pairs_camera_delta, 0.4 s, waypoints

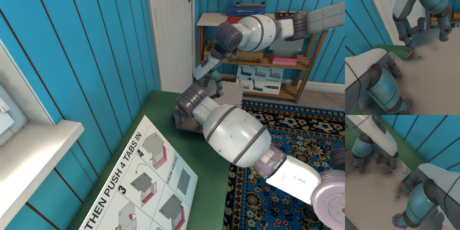R 162 -103 945, 30 71 64, -95 17 26, 45, tips 21 14 153, 22 104 155, 8 55 93. L 94 18 904, 28 63 72, 43 59 -69, 42, tips 24 -15 153, 21 -100 154, 9 -54 93. Base. Camera 1391, -8 -73 -68

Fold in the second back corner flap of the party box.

R: position x=+32 y=-12 z=-19 rotation rx=+1.2 ry=-9.6 rz=+10.4 grip=-18 thumb thumb_x=+0 thumb_y=+11 thumb_z=-1 index index_x=+0 index_y=-13 index_z=-1 middle middle_x=+0 middle_y=+0 middle_z=-1 | L: position x=+3 y=+13 z=+10 rotation rx=-0.4 ry=+0.2 rz=-0.5 grip=-15 thumb thumb_x=-1 thumb_y=-4 thumb_z=+1 index index_x=-1 index_y=+2 index_z=+0 middle middle_x=+0 middle_y=+0 middle_z=+0
